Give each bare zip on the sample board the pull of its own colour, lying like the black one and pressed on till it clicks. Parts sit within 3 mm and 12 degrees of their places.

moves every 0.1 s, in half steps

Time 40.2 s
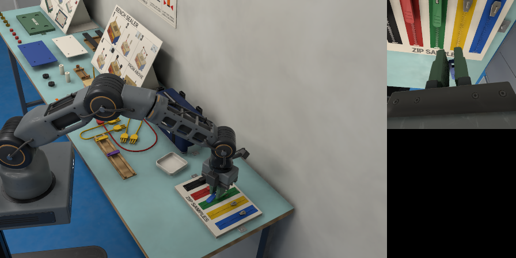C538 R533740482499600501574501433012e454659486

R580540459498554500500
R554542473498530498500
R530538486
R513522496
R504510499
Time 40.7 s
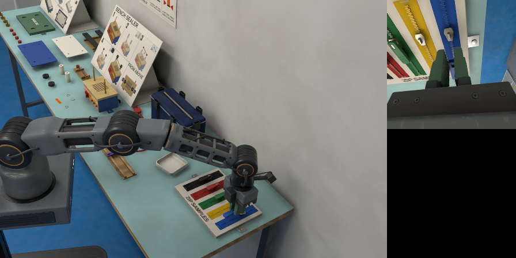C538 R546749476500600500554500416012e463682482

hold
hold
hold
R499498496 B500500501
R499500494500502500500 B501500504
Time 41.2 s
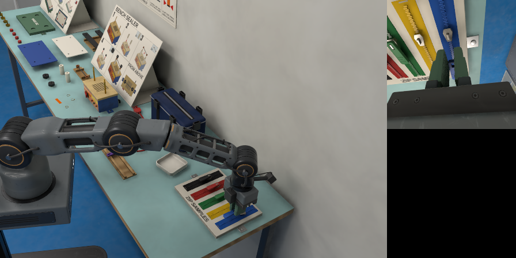C538 R546749475500600500554500416012e463682482

R497500492 B502500507
R495500491 B503500511
R492498485500502500500 B504500513
R489500478500504500500 B504500515
R488500470500504500500 B504500517
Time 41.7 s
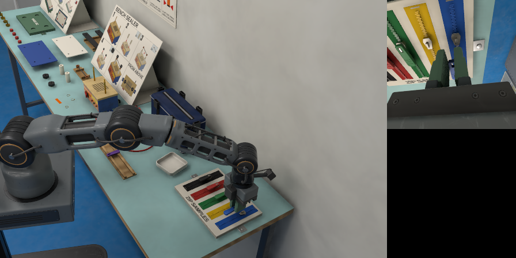C538 R546750479500600500556500417012e464679484

R487498464500506500500 B505500519
R487500460500506500500 B506500520
R488502456500508500500 B506500521
R485500451500508500500 B506500522
R483498449500508500500 B506500523
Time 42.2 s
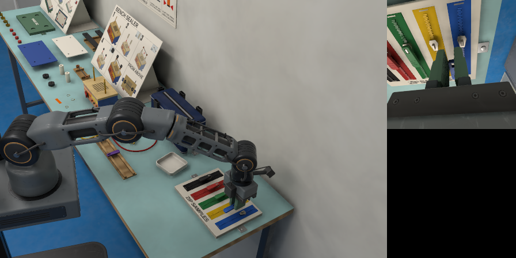C538 R546750481500600500557500418012e465674486

R485500445500508502500 B507500523
R486500443500508502500 B507500523
R485500445500508500500 B506500522
R485498445498510500500 B506500522
R487498446498510500500 B506500520
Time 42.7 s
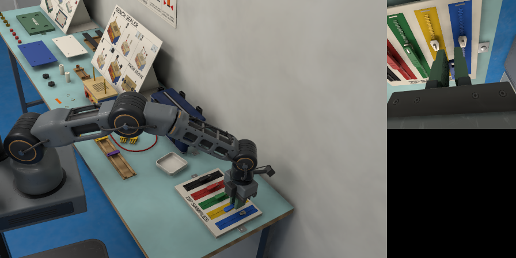C538 R547749482500600500557500418012e467670488

R489502450500508500500 B505500519
R487500450500506500500 B504500517
R488500454500506500500 B504500515
R492500458500508500500 B504500512
R493500465500506500500 B503500509
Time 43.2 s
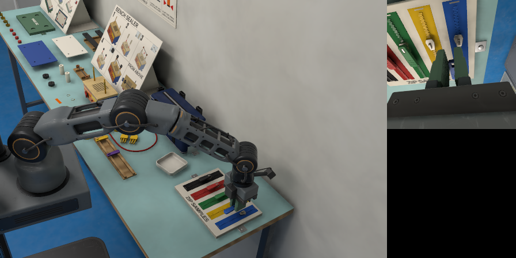C538 R547749480500600500556500417012e468668488

R494500471500504500500 B502500507
R497500477500504500500 B501500504
R498500484500504500500
R498500486
R499500490500502500500
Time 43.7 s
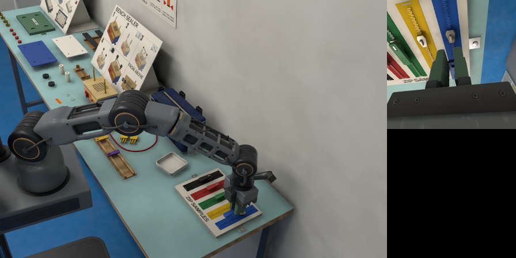C538 R546749476500600500555500416012e468668486

R501500494
hold
hold
hold
R513504510
R526508518
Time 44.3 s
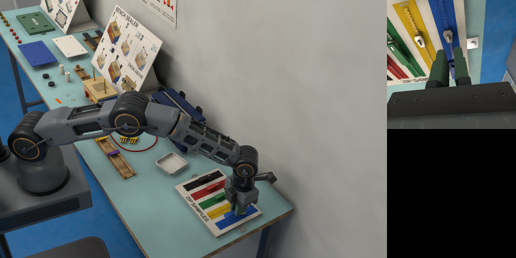C538 R547750476500600500554500416012e468670486

R531512521
R528512518
R518512513
R509510505
R504508503
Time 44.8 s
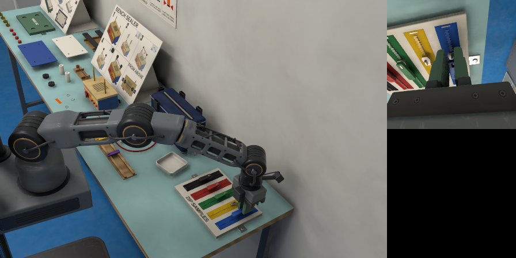C538 R553753480500600500554500416012e472679488

R502508500
R500510500
R500510500
hold
hold
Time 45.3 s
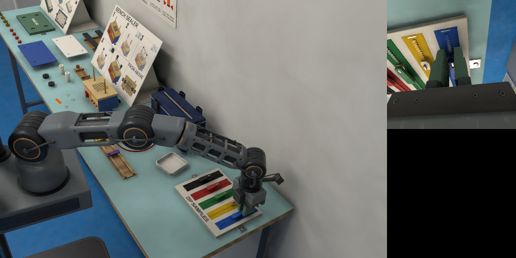C538 R553755480500600500554500416012e472681488

R500508500
R500514500
R500520500
R500524500
R498524500
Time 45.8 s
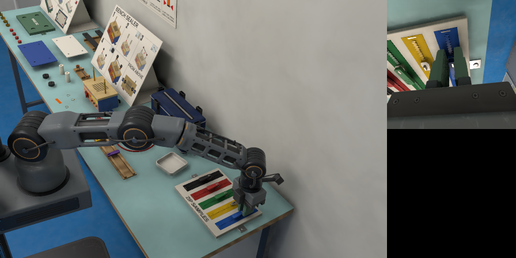C538 R554755480500600500554500416012e473682488

R498522500
R498510500
R498498500
R498494500
hold
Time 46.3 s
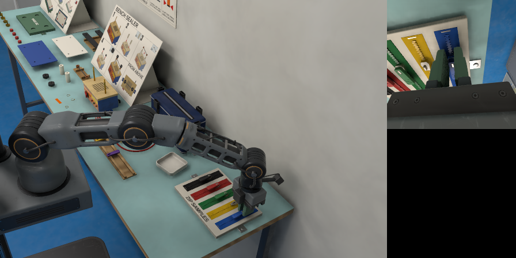C538 R554755480500600500554500416012e472681488

hold
R498496498
R498498498500500500512
hold
R498500500
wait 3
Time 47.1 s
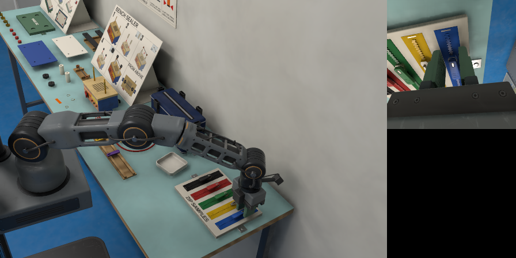C538 R553755480500600500554500416024e472680488

hold
hold
R496476501500496500512
R487454508500492500500
R460444525500476500500
R431450543500460500500
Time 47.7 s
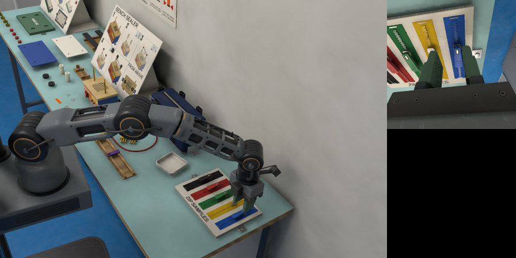C538 R549747483500600500561500421036e469670489

R409458556498448500500
R396468562498438502500
R390478567500428502500
R390484567500422502500
R390488567500420502500
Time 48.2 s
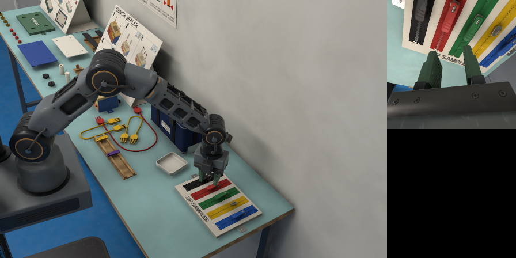C538 R522739499501600499596499470036e450642497

R390490567500416502500
R390492567500412502500
R390494567500410502500
R390496567500410502500
R390498567500408502500
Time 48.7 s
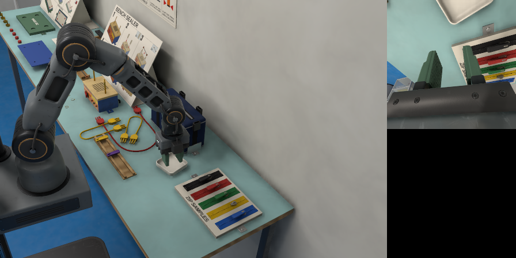C538 R492737518501600499587500550036e431629504

R387500569500408502500
R389502569500410502500
R389504569500412502500
R390506567502414502500
R390510567502418502500
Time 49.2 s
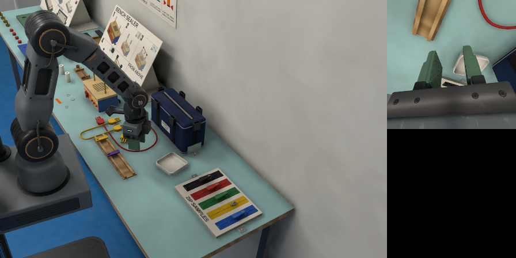C538 R461737536501600499521500598036e414623507

R391512570500422502500
R391516570500426502500
R392520568502432502500
R398528563502442502500
R411536556502452502500
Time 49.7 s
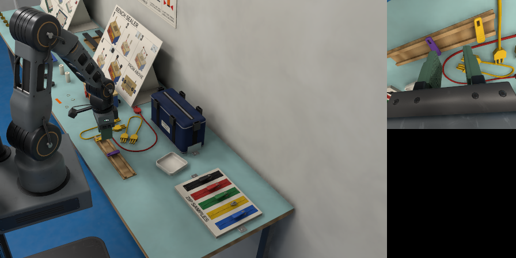C538 R432742553501600499457501590036e406623512

R438538542502470502500
R462536527
R482524514
hold
hold
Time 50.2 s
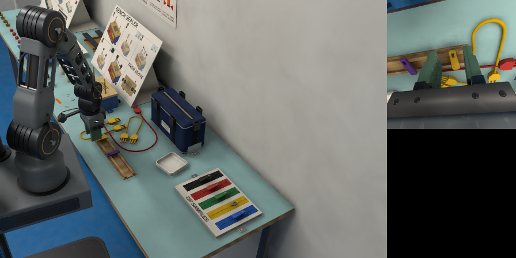C538 R423750559500600500445500584036e407625521

hold
R502510502500498500493
R504520503
R504524501
R502524500
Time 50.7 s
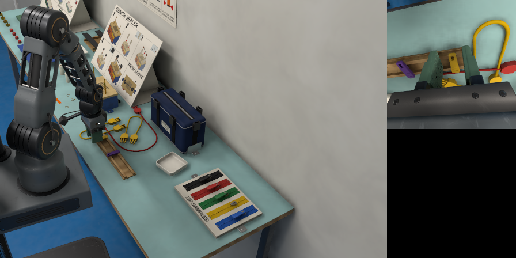C538 R423753560500600500445500583029e409627525

R500520500
R500514500
hold
hold
R500500500500500500471
hold
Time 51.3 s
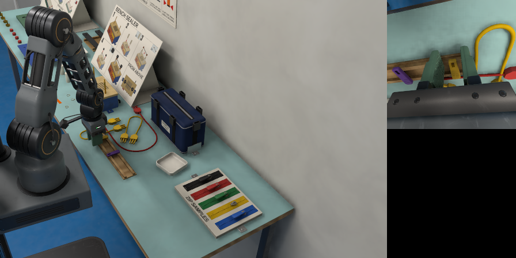C538 R423756560500600500445500583029e410628528

hold
hold
hold
hold
hold
hold
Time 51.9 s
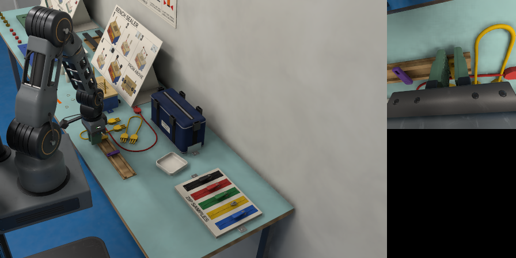C538 R423756560500600500445500583012e410628528

R502478498500502500500
R509456493500506500500
R534446476500522500500
R562448460500540500500
R584456449500556500500
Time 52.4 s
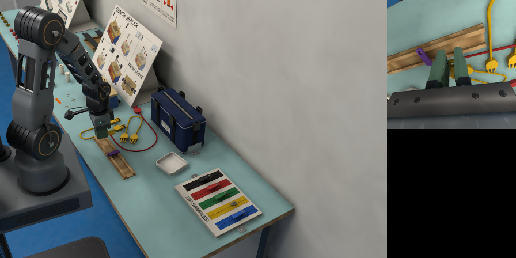C538 R430746555499600500459499591012e408624515

R595466440498566500500
R602476437498572500500
R602482435498578498500
R602486433498584498500
R602488433498588500500
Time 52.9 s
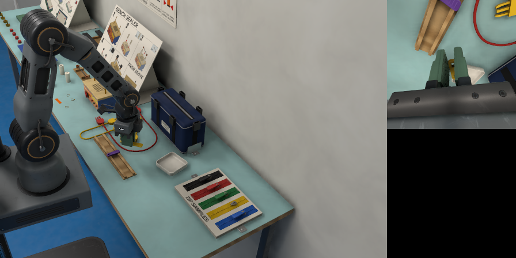C538 R459739537499600501535500594012e413623507

R604490436498590500500
R602492435498590498500
R602496435498590498500
R602498435498592500500
R602500435500592500500
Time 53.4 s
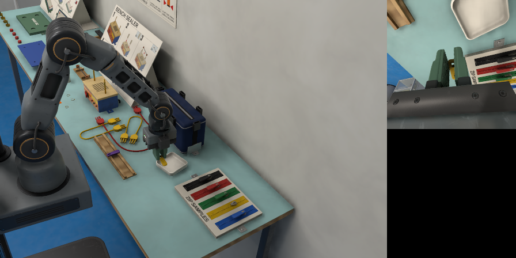C538 R484737521499600500590501543012e426627505

R602502435500592498500
R602506435498590498500
R604510436498586500500
R604512436500584500500
R602514433500580498500
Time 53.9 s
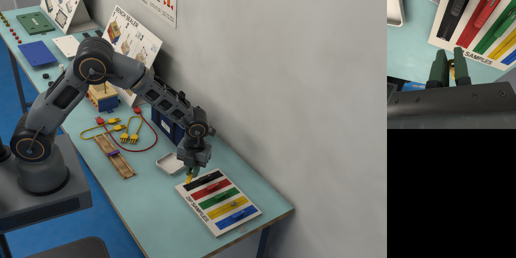C538 R512738504499600500593501463012e444637499

R602518435500574498500
R600524437500568500500
R591534444498558500500
R577540452498544498500
R553542467498524498500
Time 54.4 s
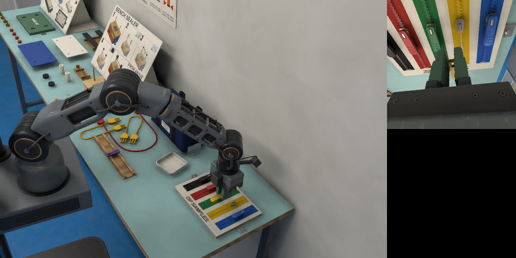C538 R538747487499600500556500417012e462655492

R531538480500508498500
R513522492500502498500
R504508499
hold
hold
hold
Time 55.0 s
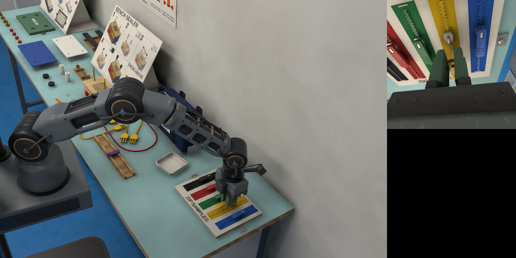C538 R540751486500600500554500416012e465661491

R513502508
R526504516
R530506520
R526506518
R517508510
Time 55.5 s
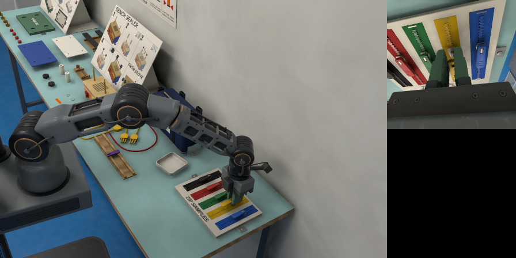C538 R546752489500600500554500416012e468667493

R507508505
R502508502
R502508500
R500510500
R500510500
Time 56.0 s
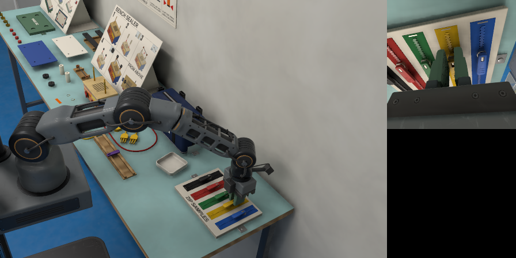C538 R547754490500600500554500416012e469670493

hold
hold
hold
R500508500
R500516500
R500520500
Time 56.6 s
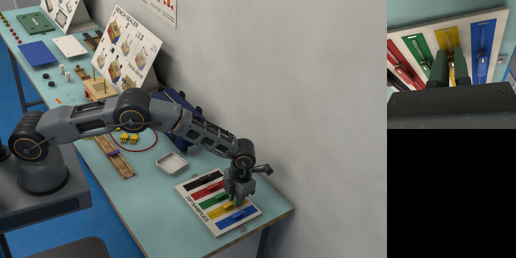C538 R547755490500600500554499416012e469670493

R500526500
hold
R500522500
R498510500
R498498500
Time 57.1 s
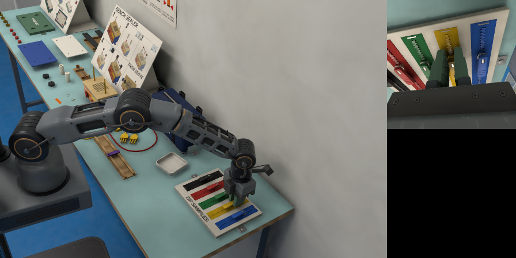C538 R547755490500600500554500416012e469671493

R498496500
hold
hold
R498498500
R500500500500500500512
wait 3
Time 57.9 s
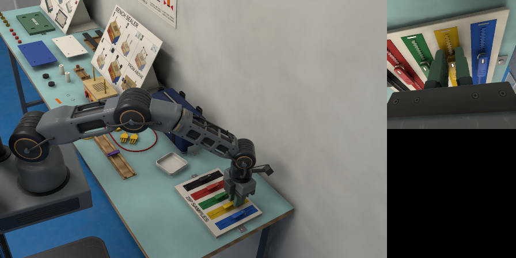C538 R547755490500600500554500416019e469670493

hold
hold
R500498500500500500512
R498482500
R496462497
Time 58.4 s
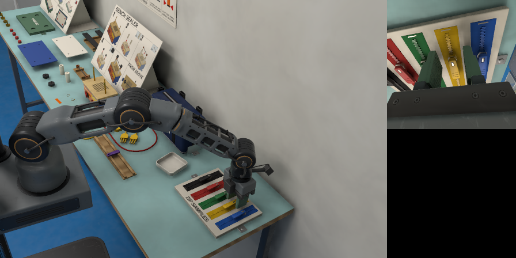C538 R547754490500600500554500416036e469669493

R489448494
R481444489
R472446482
R465452477
R467464479
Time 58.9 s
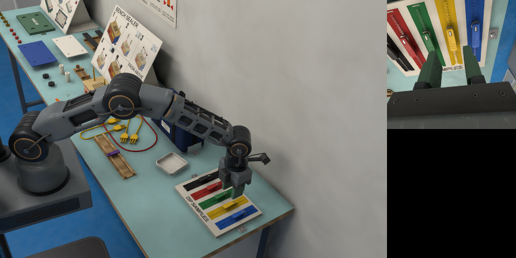C538 R542741487500600500554500416036e462657491

R474476484
R485490490
hold
R500500500
hold
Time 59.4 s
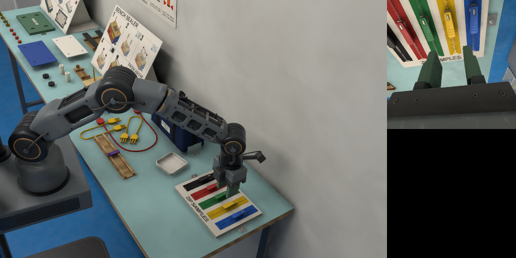C538 R538736484500600500554500416036e459653490

hold
hold
hold
hold
hold
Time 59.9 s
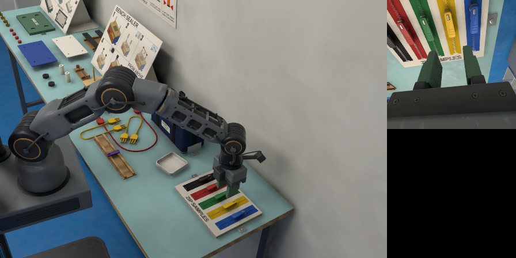C538 R538736484500600500554500416036e459653490

done
